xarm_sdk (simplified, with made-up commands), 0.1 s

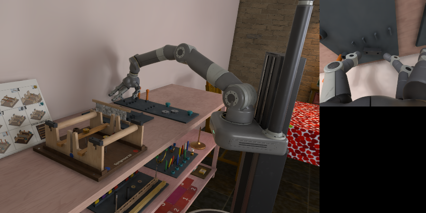R 668 -572 45, 21 -27 -94, 79 62 0, 63, tips 0 -44 176, 30 125 157, 0 42 178, -30 122 160. Base. Camera 374 1137 543, 4 -95 -30, -99 -6 9
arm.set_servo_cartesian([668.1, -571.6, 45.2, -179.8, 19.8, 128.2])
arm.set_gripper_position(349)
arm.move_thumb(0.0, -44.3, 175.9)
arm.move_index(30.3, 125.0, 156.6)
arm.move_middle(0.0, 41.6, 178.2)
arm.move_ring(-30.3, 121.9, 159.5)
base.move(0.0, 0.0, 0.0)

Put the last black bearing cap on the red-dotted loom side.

arm.set_servo_cartesian([668.2, -570.8, 33.0, -179.9, 19.8, 128.3])
arm.set_gripper_position(232)
arm.move_thumb(0.0, -32.3, 175.9)
arm.move_index(30.3, 125.0, 156.5)
arm.move_middle(0.0, 29.6, 178.2)
arm.move_ring(-30.3, 125.2, 156.3)
